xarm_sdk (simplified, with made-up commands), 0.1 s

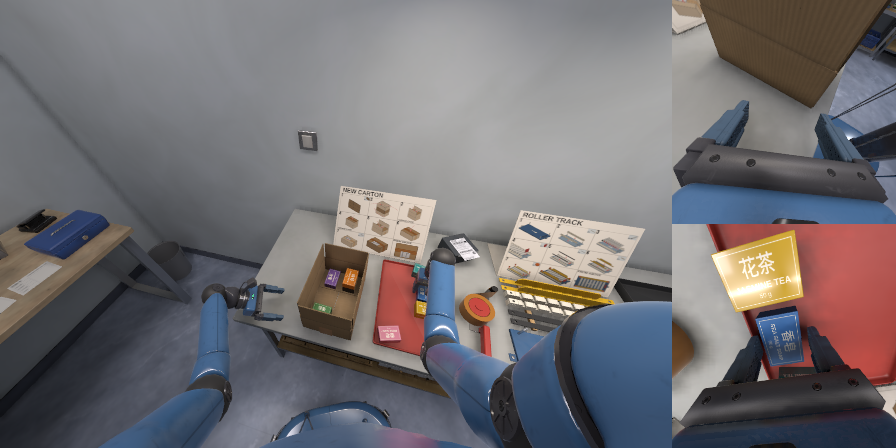R 483 -441 35, 0 0 -100, 43 90 0, 64. L 507 131 75, -3 -85 -53, -100 3 0, 94. Base. Camera 110 -14 881, 69 -12 -72, -17 -99 0
right.set_servo_cartesian([483.4, -440.7, 34.6, -180.0, -0.2, 154.5])
right.set_gripper_position(579)
left.set_servo_cartesian([507.4, 130.8, 75.1, -179.9, -57.9, -92.1])
left.set_gripper_position(846)
base.move(0.0, 0.0, 0.0)

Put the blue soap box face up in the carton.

right.set_servo_cartesian([482.6, -440.6, 32.2, -180.0, -0.2, 154.5])
right.set_gripper_position(218)
left.set_servo_cartesian([507.2, 131.0, 75.1, -179.9, -57.9, -92.1])
base.move(0.0, -0.1, 0.0)
